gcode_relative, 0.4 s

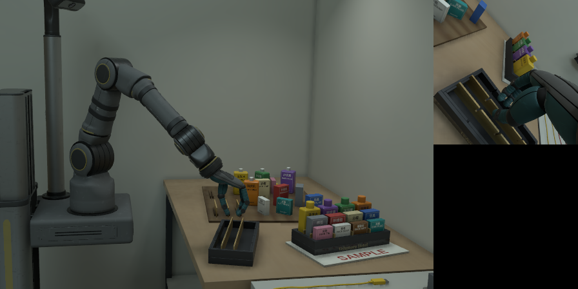R 424 -280 83, 4 -5 -100, 98 -19 5, 15, tips 13 25 105, 18 53 105, 4 54 106. Base. Camera 120 -1564 470, 19 97 -16, 98 -19 2

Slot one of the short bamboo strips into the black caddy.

G91 G1 X34.4 Y82.4 Z6.7 A-0.8 B0.4 C1.7 S15.3
